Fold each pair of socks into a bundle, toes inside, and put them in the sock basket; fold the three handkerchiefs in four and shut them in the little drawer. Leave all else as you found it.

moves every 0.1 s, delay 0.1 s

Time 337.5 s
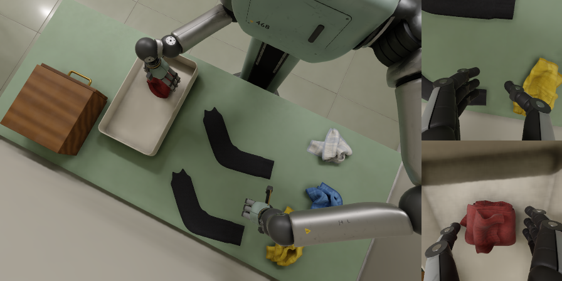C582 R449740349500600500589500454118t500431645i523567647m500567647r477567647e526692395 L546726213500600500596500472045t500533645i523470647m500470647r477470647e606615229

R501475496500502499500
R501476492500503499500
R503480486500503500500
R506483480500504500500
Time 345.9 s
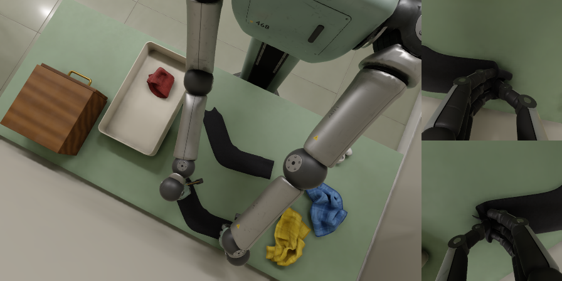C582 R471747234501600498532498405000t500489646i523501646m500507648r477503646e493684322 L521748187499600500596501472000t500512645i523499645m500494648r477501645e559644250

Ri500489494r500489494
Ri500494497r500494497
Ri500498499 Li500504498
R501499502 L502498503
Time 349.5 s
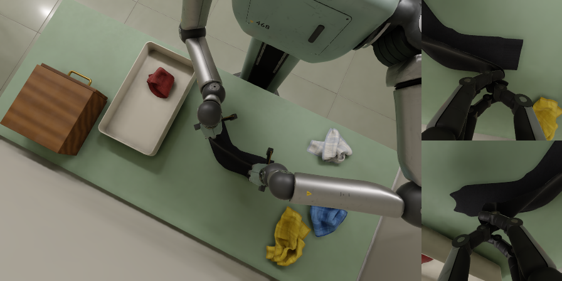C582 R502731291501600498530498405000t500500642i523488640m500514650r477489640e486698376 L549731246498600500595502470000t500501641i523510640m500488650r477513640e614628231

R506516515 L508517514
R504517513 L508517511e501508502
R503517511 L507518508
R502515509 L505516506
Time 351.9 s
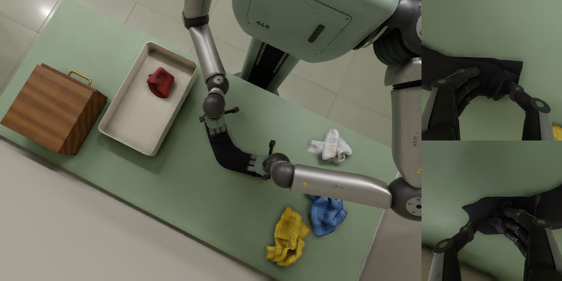C582 R505744300501600498530498405047t500467645i523531646m500532647r477531646e489697388 L554745253498600501595502470046t500533645i523469646m500469647r477469647e616636233

R499499504 L502499500
R499499504 L502499500
R500499504 L502499500
R500499504 L502499501
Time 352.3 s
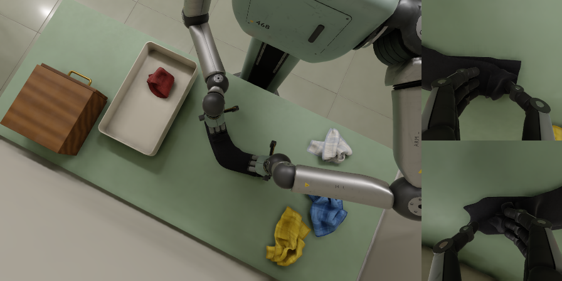C582 R505744301501600498530498405047t500467645i523531646m500532647r477531646e489696389 L555745253498600501595502470046t500533645i523469646m500469647r477469647e617636233

R499499503 L503499501
R499499503 L503499500
R499499504 L502499500
R500499504 L502499500
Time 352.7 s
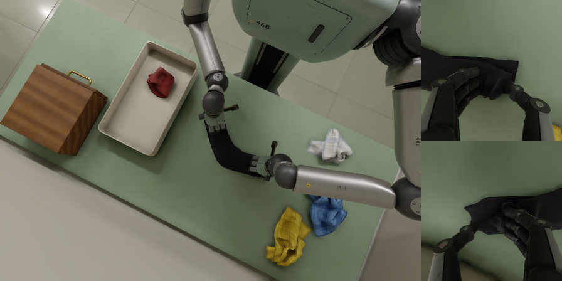C582 R504744302501600498530498405047t500467645i523531646m500532647r477531646e489696390 L556745253498600501595502470046t500533645i523469646m500469647r477469647e618636233

R500499504 L502499500
R499500504 L502499500
R499500504 L502499500
R500499504 L502499500
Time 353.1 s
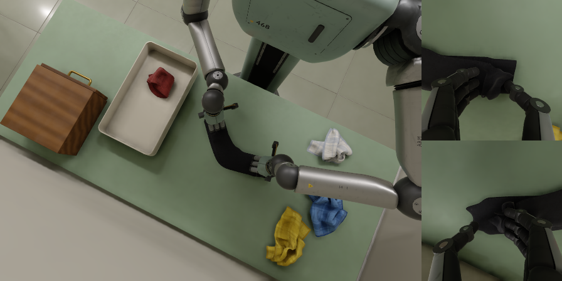C582 R504744304501600498530498405047t500467645i523531646m500532647r477531646e488696392 L557745252498600501595502470046t500533645i523469646m500469647r477469647e619635233

R500499504 L502498501
R500499504 L502498501
hold
hold
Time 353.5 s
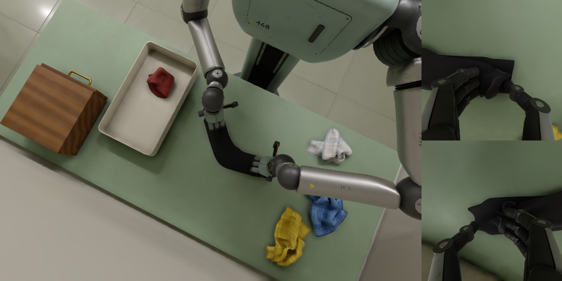C582 R504744305501600498530498405047t500467645i523531646m500532647r477531646e488695393 L558744252498600501595502470046t500533645i523469646m500469647r477469647e620635233

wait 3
R500500499t500496500i500504500m500503500r500504500 L500500501
R501500498t500494500i500506500m500505500r500506500 L500501501
R501500497 L499501501
R501500497499500500500 L499501501
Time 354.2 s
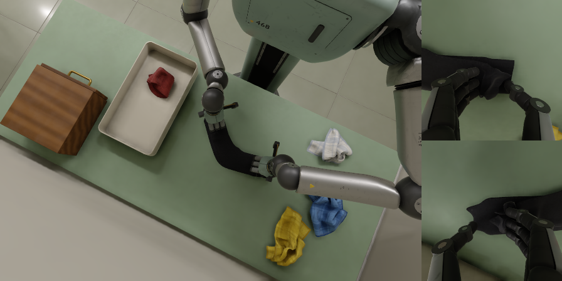C582 R504744304501600498530498405054t500464645i523534646m500535647r477535646e488696392 L558745252498600501595502470046t500533645i523469646m500469647r477469647e620635233

R501500498 L499501501
R501500498m500501500
R501499499
hold
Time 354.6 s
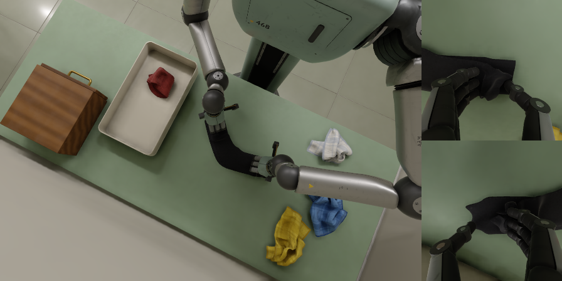C582 R505744302501600497530497405058t500462645i523536646m500537647r477536646e489696391 L558745252498600501595502470046t500533645i523469646m500469647r477469647e619636233

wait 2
R500502501 L500501501
R500504501 L500503501
R500505501 L500504501
R500505501 L500503501
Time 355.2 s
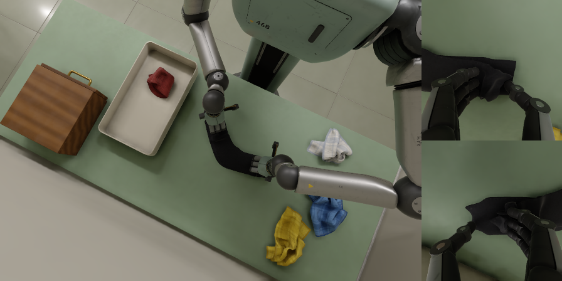C582 R505745302501600497530497405058t500462645i523536646m500537647r477536646e489696391 L558746252498600501595502470046t500533645i523469646m500469647r477469647e619636234

R500505501 L500503501
R500505501 L500503501
hold
hold
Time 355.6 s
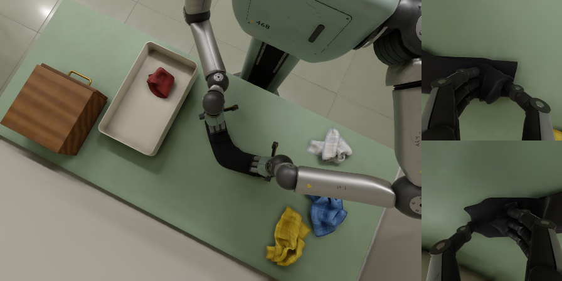C582 R505747302501600497530497405058t500462645i523536646m500537647r477537646e491696392 L557748252498600501595502470046t500533645i523469646m500469646r477469647e619637234

R500502501500500500500i500501501r500501500
Li500499501r500499500
Rt500503500i500498501m500497500r500498501
R501502500t500505500i500495500m500495500r500495500
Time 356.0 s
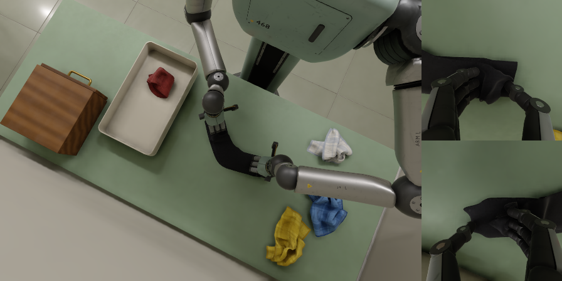C582 R505747302501600496530496405058t500462645i523536646m500537647r477537646e491696392 L557748252498600501595502470046t500533645i523469646m500469646r477469647e619637234

R501502498t500505500m500495500 Lt500500499
R501502498t500505500i500495500m500495500r500495500
R501502499t500505500i500496500m500495500r500495500
R501502499t500505500i500496500m500495500r500495500 Lm500499501
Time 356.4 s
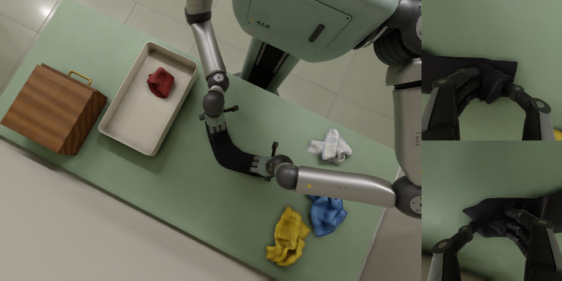C582 R505747301501600496530496405049t500466645i523532646m500533647r477532646e491696391 L557748252498600501595502470046t500533645i523469647m500469646r477469646e619637234

R501502499t500505500i500496501m500495500r500495500
R501502499t500505500i500496501m500495500r500495500
R501502499t500505500i500496501m500495500r500495500 Lt500500501r500498500
R501502499t500505500i500496500m500495500r500496500
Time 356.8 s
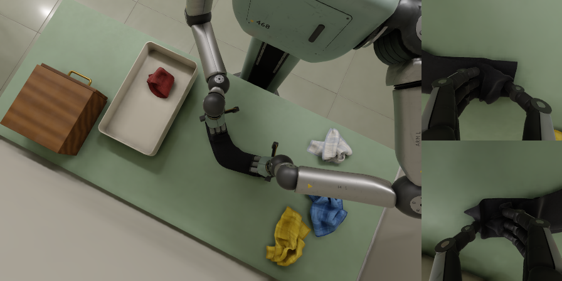C582 R505747300501600496530496405039t500471645i523527646m500528647r477527646e491697390 L557748252498600501595502470046t500533644i523469647m500469647r477469646e619637234

R501502499t500505500i500496500m500495500r500496500 Li500498500
R501502499t500505500i500496500m500495500r500496500
R501502499t500505500i500496501m500495500r500496501 Lm500498500
R501502499t500505500i500496501m500495500r500496501
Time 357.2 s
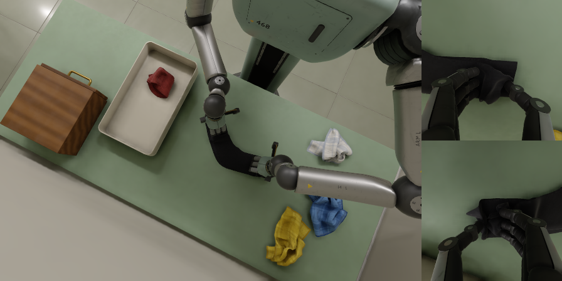C582 R506747299501600496530496405029t500476645i523522646m500522646r477522646e492697389 L557748252498600501595502470046t500533645i523469647m500469647r477468646e619637234

R501502499t500505500i500496501m500495500r500496500
R501502499t500505500i500496500m500495500r500495500 Lr500500501
R501502499t500505500i500496500m500495500r500495500
R501502499t500505500i500496500m500495500r500495500 Lm500499500
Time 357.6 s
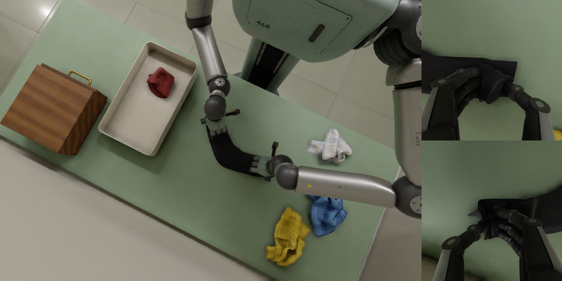C582 R506747298501600496530496405018t500482645i523517646m500517647r477517646e492697387 L557748252498600501595502470046t500533645i523468647m500469647r477468646e619637234

R501502499t500506500i500496501m500495500r500495500
R501502499i500496501m500495500r500496500
Ri500496501m500496500r500497500 Li500500501
R500503500t500506498i500499500m500497499r500498499
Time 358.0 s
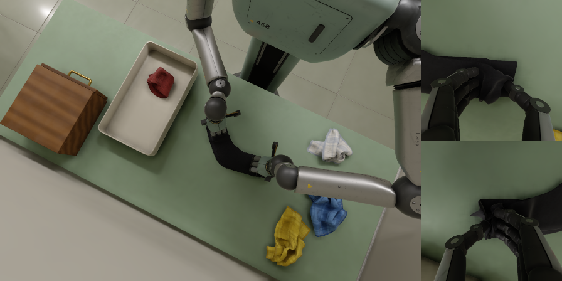C582 R507747296501600496530496405009t500486646i523512646m500513647r477512647e492697386 L557748252498600501595502470046t500533645i523468647m500469646r477469647e619637234

Rt500502499m500499500r500499500
Ri500499500m500498500
Rt500502499 Li500499500r500500499
Rt500503499i500499501m500497500
Rr500499501
Rt500504499
Rm500497500 Lm500500501
R500501502t500505499m500497499 Lr500500501
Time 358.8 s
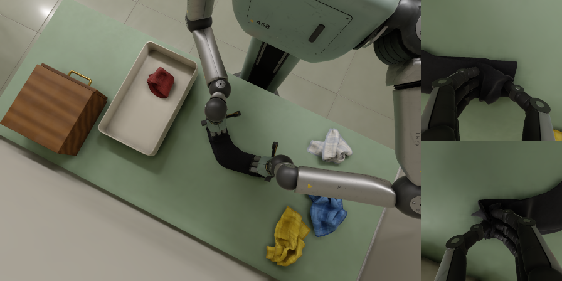C582 R507747296501600496530496405007t500486646i523510646m500511647r477510647e492698386 L557748252498600501595502470046t500533645i523469647m500469646r477469646e619637234

R500498501501499501500
R501495498t500505498m500496499 Li500500499
R502490495502498500500t500505498r500500499 Lt500500499m500499500
R503487494502498500500
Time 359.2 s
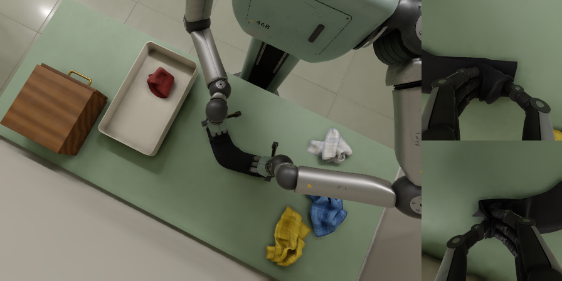C582 R507745295501600498531497405006t500487646i523510647m500511647r477510647e491698384 L557747252498600501595502470046t500533645i523469646m500469647r477469647e619637234

R504487492502498501500t500505498m500495498 Li500499500
R505488491501497501500
R505488489500496500500t500506498
R506489488500495500500m500495498 Lt500501501
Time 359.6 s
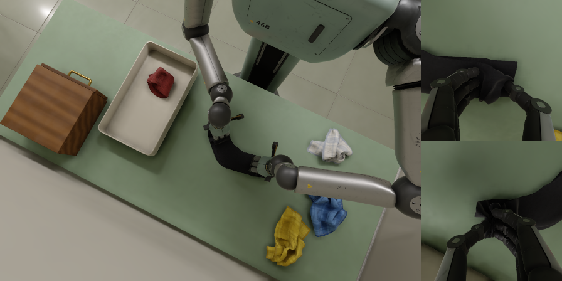C582 R509740291500600500535500406005t500488645i523510647m500511647r477510646e489698378 L557748252498600501595502470046t500533644i523469646m500469647r477469647e619637234

R507490487500495500500 Li500500501
R507491487500495500500t500506497 Lt500500501
R507493486500495500500m500494497 Lr500499500
R507495486500495500500
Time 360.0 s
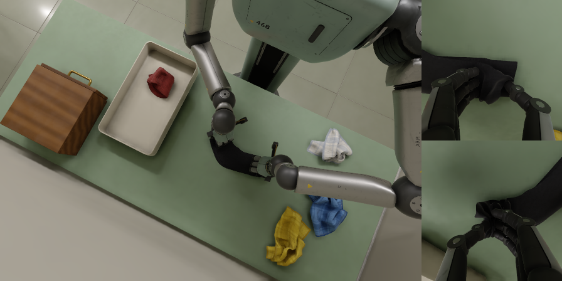C582 R512736285500600500542500409005t500489645i523510647m500511647r477510646e490699370 L557748252498600501595502470046t500533645i523469647m500469647r477469647e619637234

R508498486500495500500m500493497
R509500486500495500500
R508502487500495500500i500500499
R508503487499494499500
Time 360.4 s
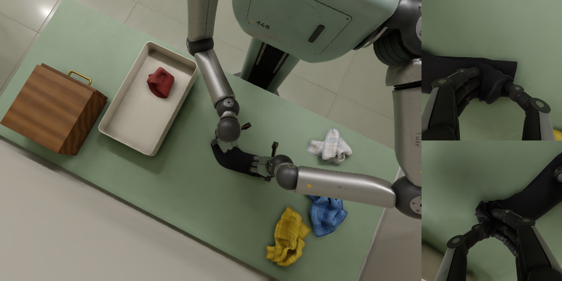C582 R516735279500600500549501413005t500489645i523510647m500511647r477510646e493699363 L557747252498600501595502470046t500533645i523469647m500469647r477469647e619637234

R509504487499494499500m500492497 Lm500499500
R509505487500495500500
R509506488500495500500
R508508490500495500500
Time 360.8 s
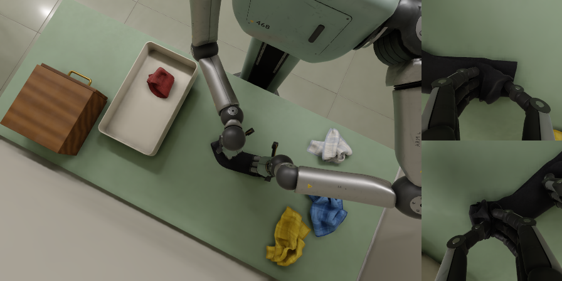C582 R519738272500600500556500417005t500489645i523510646m500511647r477510646e497698358 L557748252498600501595502470046t500533645i523469647m500469647r477469647e619637234

R507509492499496500500m500491497 Lm500499500
R505509494499496500500
R504508496 Lt500500499
R503505498500498500500m500491497
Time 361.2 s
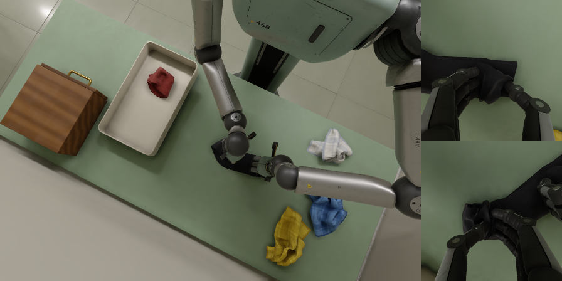C582 R522742269500600500561500421005t500489645i523510646m500511647r477510646e500698355 L557748252498600501595502470046t500533645i523469647m500469646r477469647e619637234

R501502499
Lr500500499
Rm500491497
Ri500500501 Lt500500501
R500500501t500502498i500503501m500494497r500503500
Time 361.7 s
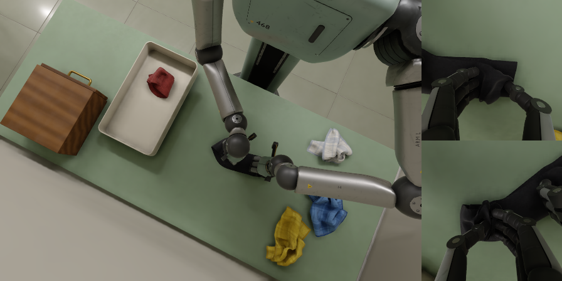C582 R523743268500600500562500422005t500488645i523510646m500510647r477510646e501698354 L557748252498600501595502470046t500533644i523469647m500469646r477469646e619637234

R501500500t500498498i500506500m500499497r500507500 Lr500500501
R502500499t500493498i500510500m500504498r500510500
R502500498t500489498i500512500m500508498r500510500
R501500498t500489499i500511500m500509499 Lt500501500
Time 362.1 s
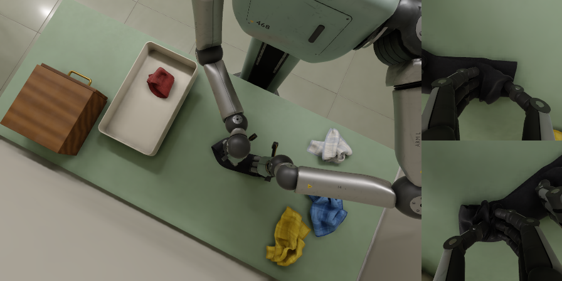C582 R524743267500600500562500422011t500484643i523516646m500513645r477517646e501698354 L557748252498600501595502470046t500533645i523469647m500469646r477469646e619637234

R501500499t500490500i500506500m500508501
R502500499t500493501i500501500m500506502
R502500499t500495501
R502500498t500497501 Lm500499501
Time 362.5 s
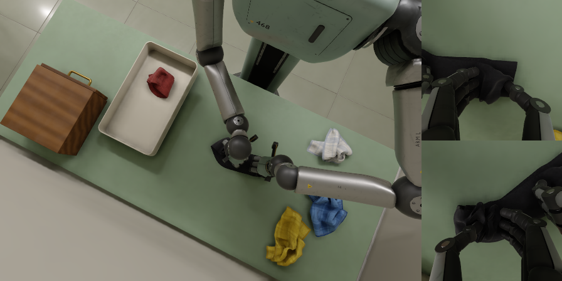C582 R524743266500600500562500422030t500474643i523524646m500522646r477522646e502697353 L557748252498600501595502470046t500533645i523469647m500469646r477469647e619637234

R502500498t500498501
R502500498t500500501
R502500498t500501501
R503500497t500502501 Lm500499500
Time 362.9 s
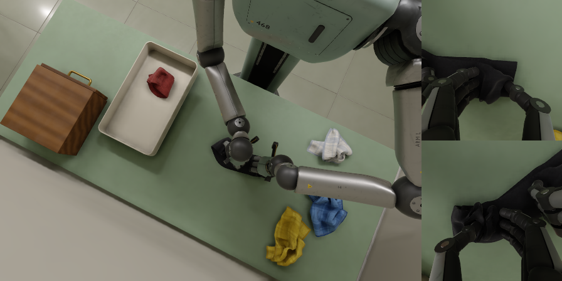C582 R525744265500600500562500422033t500472644i523523646m500522646r477522646e503697351 L557748252498600501595502470046t500533645i523469647m500469647r477469647e619637234

R503500496t500502501
R504499496t500503501 Li500499500
R504499496
R503499497t500503500
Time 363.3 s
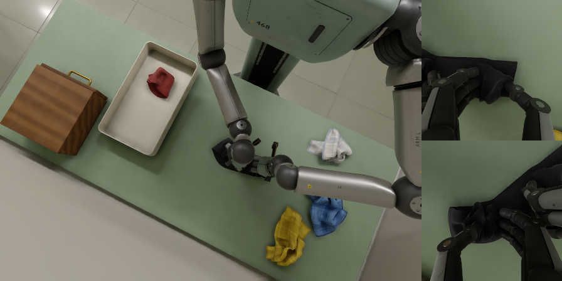C582 R527744263500600500562500422031t500474645i523523646m500522646r477522646e504697349 L557748252498600501595502470046t500533645i523469647m500469647r477469647e619637234

R501500499
hold
Lr500501500
hold
Lt500499500
R500498501t500501499 Lt500498500i500502500m500502500r500502500
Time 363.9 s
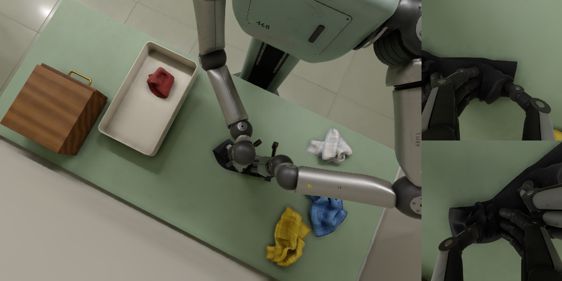C582 R528744262500600500562500422029t500476645i523522646m500522646r477522646e504696348 L557748252498600501595502470046t500533645i523469647m500469647r477469647e619637234

R500492501 L499501501t500495500i500505500m500505500r500505500
R499486501 L498501501t500495500
R498482501 L497501502t500495500i500505500m500505500r500505500
R497480501t500499500 L497501502t500495500i500505500m500505500r500505500
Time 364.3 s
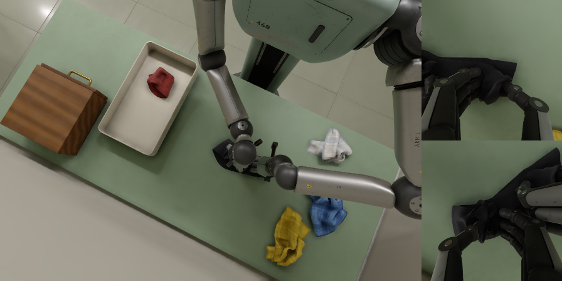C582 R528740262500600500562500422028t500477645i523522646m500522646r477522646e504696348 L557748252498600501595502470039t500529645i523472647m500473647r477473647e619637234

R493481503500499500500 L498501502t500495500i500505500m500505500r500505500
R487483506500498500500 L498501502t500495500i500505500m500505500r500505500
R480486510500497500500e489501505 L498501502t500495500i500505500m500505500r500505500
R474488512500497500500e487502509 L498501502t500495500i500505500m500505500r500505500
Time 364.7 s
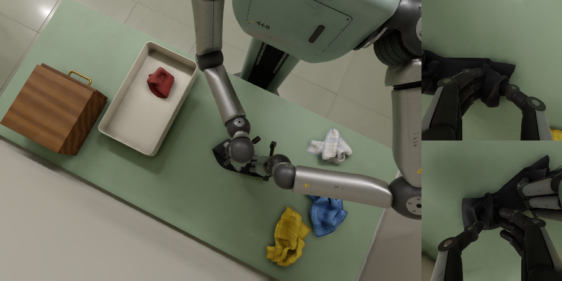C582 R523732264500600500564500423029t500476645i523522646m500522646r477522646e502696348 L555748253498600501595502470028t500524645i523478646m500478646r477478646e617637234

R470491514500497500500e489503512 L498501502t500495500i500504500m500504500r500505500
R470493514500497500500e490503513 L498501502t500495500i500504500m500504500r500505500
R473496514500497500500 L498501502t500495500i500504500m500504500r500504500
R473498513500497500500 L498501502t500495500i500504500m500504500r500504500
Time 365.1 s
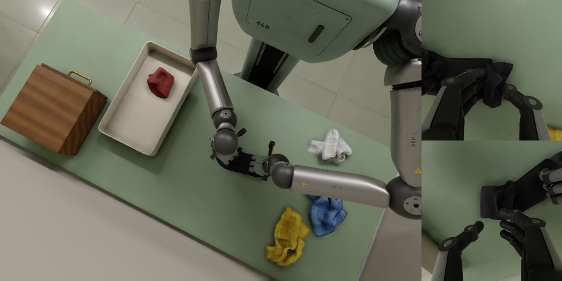C582 R511728269500600499568499426029t500476645i523522646m500522646r477522646e496697353 L554748253498600501595502470018t500519645i523483646m500483646r477484646e616638234

R475500512501497500500 L498501502t500495500i500504500m500504500r500504500
R475500512 L498501502t500495500i500504500m500504500r500504500
R475500513500497500500 L498501502t500495500i500504500m500504500r500504500
R475500513500496500500 L498501502t500499499i500499500m500499500r500499500
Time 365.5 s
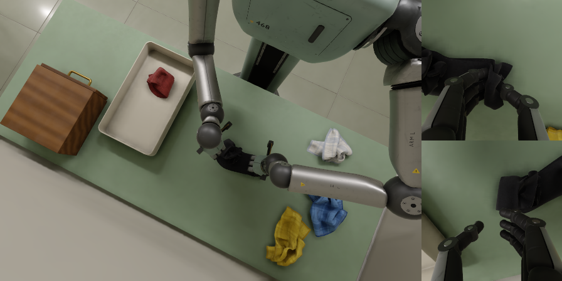C582 R499728275500600500570500429029t500476645i523522646m500522646r477522646e494698359 L553748254498600501595502470009t500514645i523488646m500487646r477488646e615638233

R475499512500497501500 Lt500488495i500505498m500505498r500505498
R475499512500497501500 Lt500479489i500510496m500510496r500510496
R475500513500497500500 Lt500476487i500512495m500513495r500512495
R475500513500497500500
